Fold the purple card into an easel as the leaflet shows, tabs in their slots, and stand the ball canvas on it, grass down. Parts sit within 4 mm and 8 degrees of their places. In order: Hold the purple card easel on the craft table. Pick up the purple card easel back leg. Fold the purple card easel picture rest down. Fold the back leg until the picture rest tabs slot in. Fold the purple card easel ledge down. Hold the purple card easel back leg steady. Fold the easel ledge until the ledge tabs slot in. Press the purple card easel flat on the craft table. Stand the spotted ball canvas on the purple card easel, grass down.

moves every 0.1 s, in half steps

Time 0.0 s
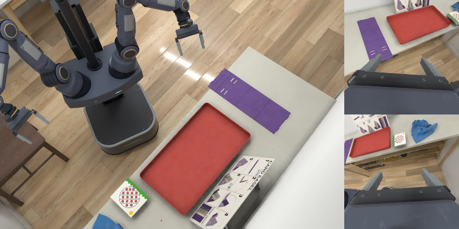C565 R325848391563567461434520427110e299780486 L504863505523567430405500469110e433776525

hold
B501503501
B504511505
B508521511
B512532516
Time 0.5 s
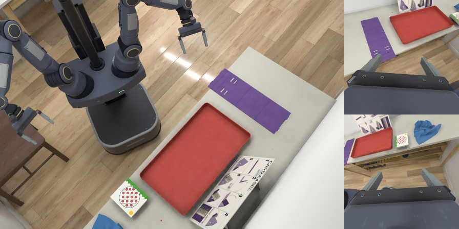C565 R333848391564567463436520426110e304780485 L510863508525567430406500467110e437776526

B516541520
B519550524
B521556528
B522560530
B522563531
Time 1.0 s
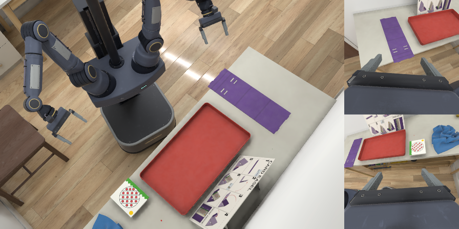C565 R375848391567567469443520420110e335780482 L540863525531567433409500458110e463776535

B523565531
B523563531
B522559529
R498500500 L498498500 B519553526
B517546523
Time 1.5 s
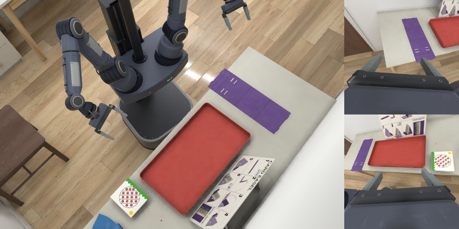C565 R422848396570568476452520415110e372780482 L571864547538567436414500449110e494776549

B514538519
B511529515
B507518509
hold
hold
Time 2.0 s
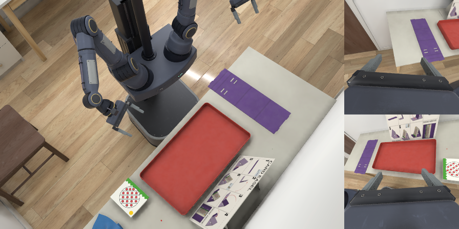C565 R437848399571568479455520413110e388780483 L581863555540567438416500445110e506776556

hold
hold
hold
hold
hold
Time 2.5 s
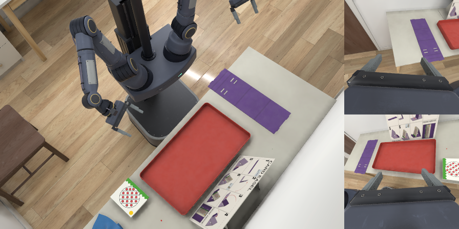C565 R437848399571567479455520413110e387780483 L581863555540567438416500445110e506776556

R517510492498490504500 L506508495504510500500
R539520484495478509500 L511518489508520497494
R568534477491466513500 L520532480512532495500
R586542476486458517500 L526540473515542493489
R607548482482450520500 L531544465517550492500
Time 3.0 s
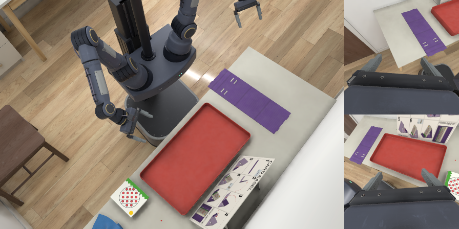C565 R452856394567574492479509403110e391779469 L585871550526572436405508470106e514779561

R615546489480446522500 L532546461517552490484
R622546498478444522500 L534544457517554488500
R623540508478444520500 L532542453519556486496
R622536518476444518500 L531538447519556486500
R619532529473446517500 L529534445517554486495
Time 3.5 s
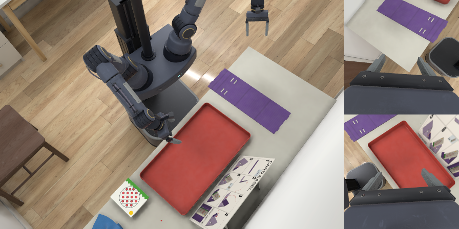C565 R485867396552585507530489405110e405783446 L594882538503581441404519522085e529786567

R618528539473446515500 L527528443515554485500
R617524547473444515500 L524524439514556483496
R614522553471444515500 L524520433514554483500
R608520560471446513500 L522518432514552483496
R605520570469444513500 L519514428512554483500
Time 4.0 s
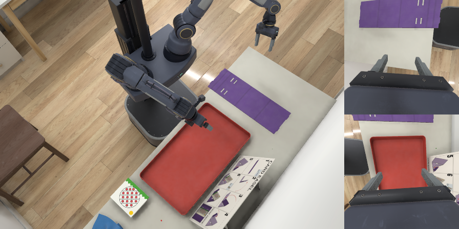C565 R515874410536593506574476437110e427787438 L601888521489589455430525567077e542793565

R602520577469442513500 L517514424512556483496
R596522583469442511500 L514514420512556481500e545530468
R589524586469444509500 L510516419512554481500
R583530592469444509500 L508518417510554481500
R577536595469444509500 L506524413510554479500
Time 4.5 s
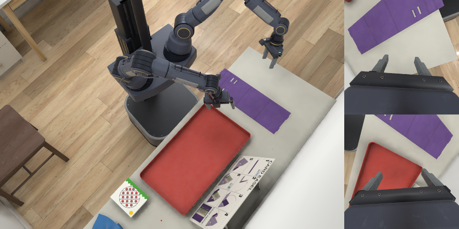C565 R538880431526596496595474486110e451791445 L605893501485594471472524593073e554801555

R569546594471446507500 L502532411510554479500
R563554596471446507500 L497538408510554479500
R553564595471448507500 L496548412508550481500
R547572594472450505500e572540557 L494554416506548481500
R539582593472452505500 L490562419506546481500
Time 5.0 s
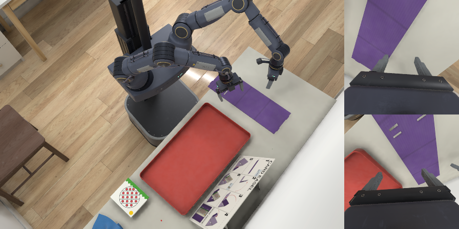C565 R555898459525595481589485543110e472800460 L606906476492599486526516595073e562810538

R535588589474454504500 L488564421506542481500
R528588582476458502500 L486560433507536485500
R521582570478462502500 L487550445505530487500
R514568559484470502500 L488540457503524490500
R508550541488478501500 L493530469501516492500
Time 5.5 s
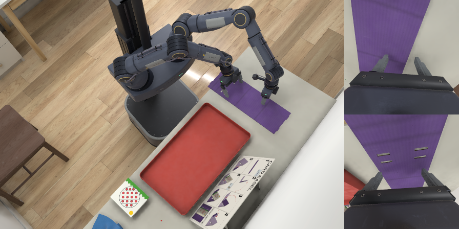C565 R561919477530591472570499572110e486813478 L603920461500600492554507584073e565820522

R502526522 L494516482499508494500
R499508508498496500500 L495504494500504498500
hold
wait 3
R496498500 L496496500
R496496500
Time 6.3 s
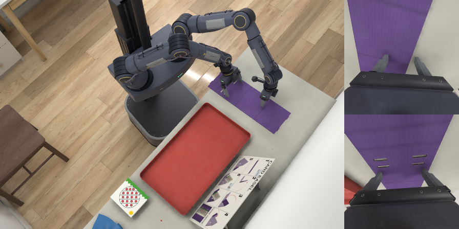C565 R562922479531591472567500574110e487815481 L603922459502600492556506583073e565822520

L496496500
hold
hold
R496500500
R496508500
R496516502
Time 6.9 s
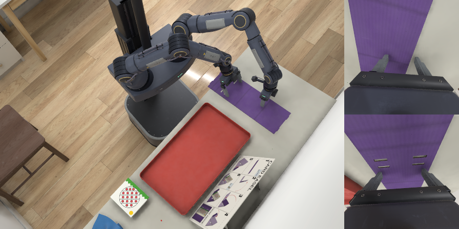C565 R561922479531591472567500574110e488815481 L603921459502600492556506583073e565821520

R496516502
R496522502500500500500
R496526502
R496528502
R496530502
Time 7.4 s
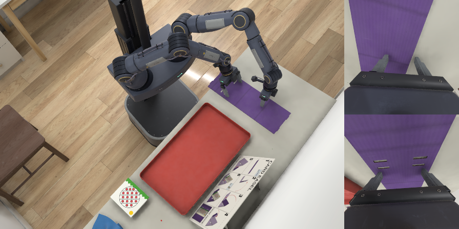C565 R561922479532590471567500574110e488815483 L603921459502600492556506583073e565822520

hold
hold
L498506500
R496532502 L496512500
L494510499
L494504497
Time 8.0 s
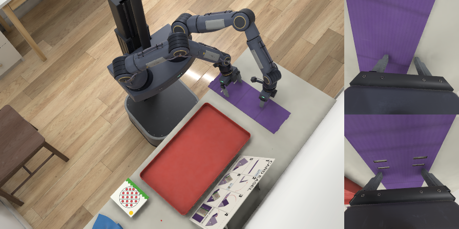C565 R561922479532590471567500574110e488815483 L602923459502600492556506583073e566822519

L491502493
R496530502 L489500489
L491498489498500500500
L493494493496500500500
L495490492493500507500
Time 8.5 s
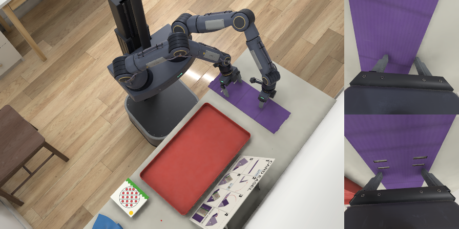C565 R561922479532590471567500574110e488815483 L601923458502600491556506582074e565822519

L495486494491500515497
L495486494492502521500
L493486495494506523500
L491488495492510523500
L489488495490514523500e520536518
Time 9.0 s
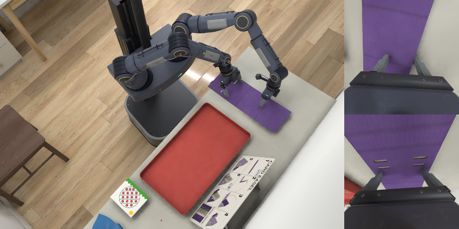C565 R561922479532590470568500574110e488815483 L601920458486598487557519580072e569827522

L490486497490518519500
L488486497487522515500
L488480497481520514500
L488476499477518516500
L488472501473516517500
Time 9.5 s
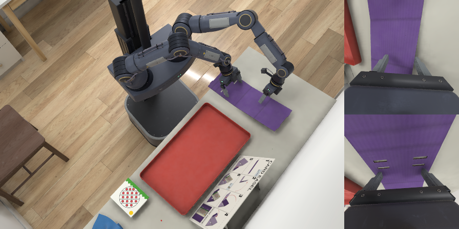C565 R561922479532590470568500573110e488815483 L600917459470593479566537566072e572833528

L488468501469516515500
L484464504467518513500
L481460508467522511500
L477460512467526507500
L473462517466530503500
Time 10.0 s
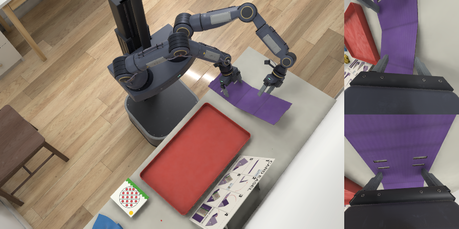C565 R561922479532590470568500573110e488815483 L597908463456580460573558537072e574835540

L468464521466532499500
L462470526465534493500
L459478530463536489500
L455488536463538488500
L455496538462540486500
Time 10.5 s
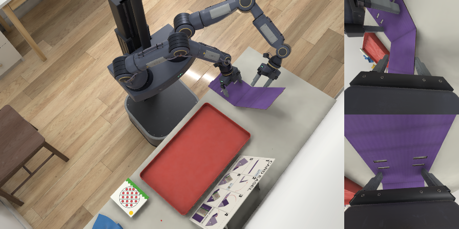C565 R561922479532590470568500573110e488815483 L589903471450571451584554493071e573833556

L457502538464540483460
L471506529466536481460e497524551
L484506522470530481460e498526540
L491506515470528481460e499528532
L491506511466530477460e499534532
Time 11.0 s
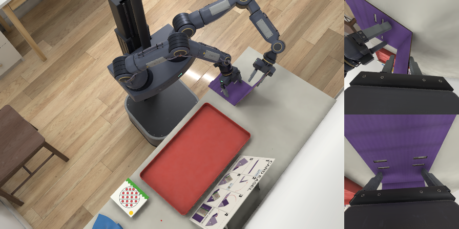C565 R561922479532590470568500573110e488815483 L584904477448566446585530456033e572838568

L491506511463532473460
L493506513465530473500
L493506513472526477500
L495506513478518482500
L497508510487510489500
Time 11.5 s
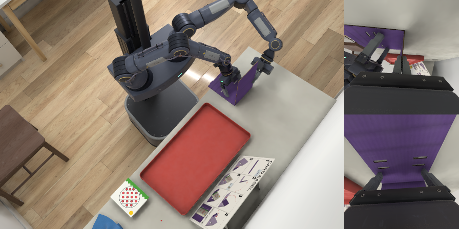C565 R562922479532590470568500573110e488815483 L583905479449562441575498434002e571845575

hold
R494532503
hold
R494526503502498502460
R491494507502500502460 L500504504
R487454511502498504460 L500502504
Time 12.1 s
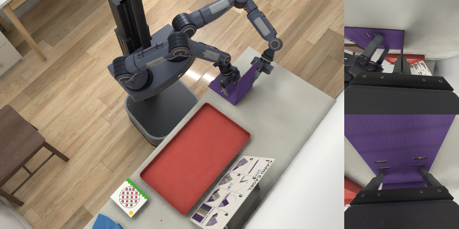C565 R561921480531590470568501573097e487815483 L583905479448561440574496433002e571846576

R487406511500492504460 L500500504
R485374511494482505460
R487366509489464511460
R493366507484448518460
R498368498478438520460
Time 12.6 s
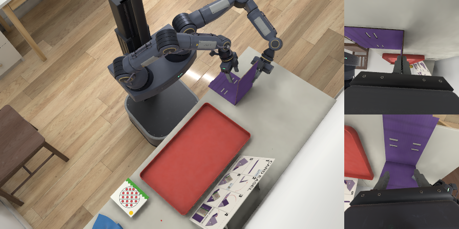C565 R559888482531591472542514590061e475800477 L583905480449562440574497433002e571846577

R502374496476432522460
R507386491476430524460
R513400485474428525460
R516414482474426523500 L496502502498500496500
R520424480474426523500 L494502503493500495500
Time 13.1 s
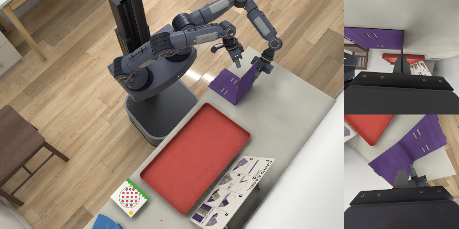C565 R561863479531591471482535592000e470796470 L583905480449562440574496433002e570845577

R522442476476430522500 L492502505491500491500
R524462476478434522500 L490502505491500491500
R524488474481448516500 L490502505491500489500
R520512480489470509500 L492502505491500491500
R511538487494486505500e517520486 L494502505493500495500
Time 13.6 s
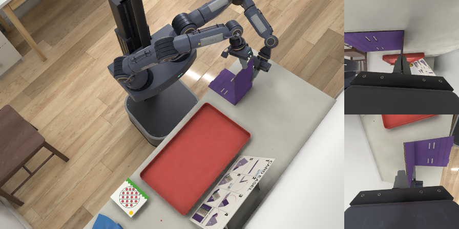C565 R568857473531591471434542562000e474800467 L581905481454561435573484434002e568846582

R498552500
R474546523 L496502500498500498500
R450530545500500498500 L496502500498500496500
R439534556 L496502500498500496500
R437548558 L496502502496498496500
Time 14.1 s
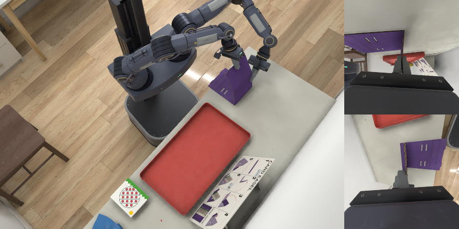C565 R559868481532590471434543561000e471797467 L581905482456561434572481434002e567846584

R441562556 L496502502496498496500
R445572552 L496502502496498496500
R456582540 L496502500496500496500
R467590529
R483596514
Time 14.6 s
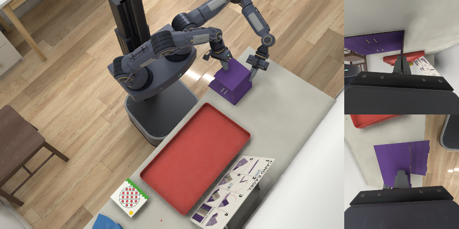C565 R548889492532590471434543561000e471796472 L580905482458560432571476434002e566847586

R496596500e541538508 L500500498500498500500
R509594489e544546502 L498500500
R518592480 L498502500498498498500
R526578473 L496502502496498496500
R527558471 L496502502496498496500
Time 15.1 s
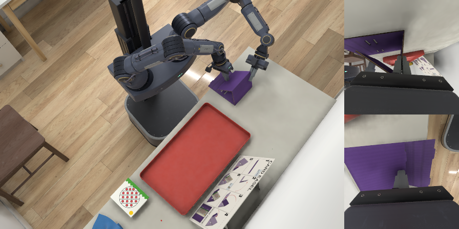C565 R552911488531591471433542561000e482808474 L580905483459559431571473435002e565847587

R526538473
R520526478
R511512487 L498500500500500500500
hold
hold
